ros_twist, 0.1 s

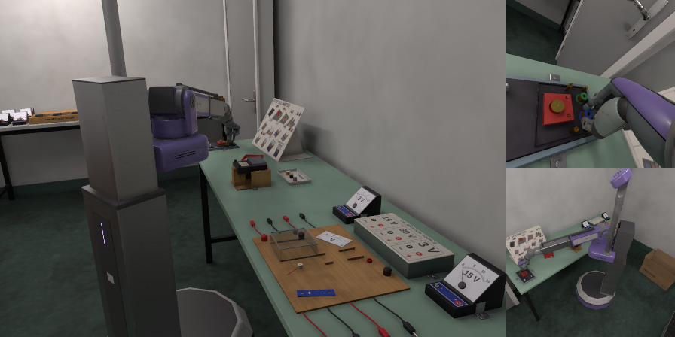R 746 461 39, 0 0 -100, 93 38 0, 10, tips 14 34 122, 24 60 122, 6 58 123, -8 29 64, -17 31 57. Base. Camera -777 -1274 606, 67 68 -31, 71 -71 -4

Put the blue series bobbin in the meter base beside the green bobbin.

twist: {linear: {x: 0.001, y: 0.002, z: -0.010}, angular: {x: 0.00, y: 0.00, z: 0.00}}
gripper: {position: 0.000}
thumb: {thumb_x: 0.000, thumb_y: 0.000, thumb_z: 0.000}
index: {index_x: 0.000, index_y: 0.000, index_z: 0.000}
middle: {middle_x: 0.000, middle_y: 0.000, middle_z: 0.000}
ring: {ring_x: 0.000, ring_y: 0.000, ring_z: 0.000}
little: {little_x: 0.000, little_y: 0.000, little_z: 0.000}
cmd_vel: {linear: {x: 0.000, y: 0.000}, angular: {z: 0.00}}
